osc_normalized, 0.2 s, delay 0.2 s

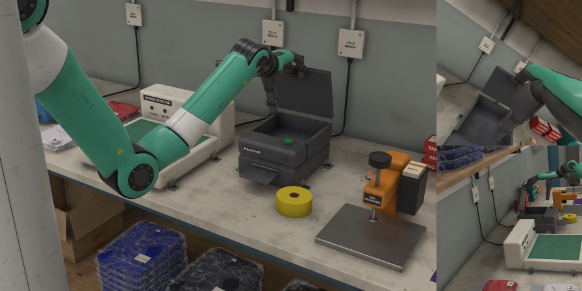R 500 -593 241, 33 -33 -88, 63 -62 47, 119, tips 21 -12 152, 30 127 154, 6 127 155. Camera -818 -186 729, 89 -15 -43, -18 -98 -2

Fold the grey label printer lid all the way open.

[0.107, -0.108, 0.010, 0.000, 0.000, 0.000, -1.00, 0.000, 0.000, 0.000, 0.000, 0.000, 0.000, 0.000, 0.000, 0.000]
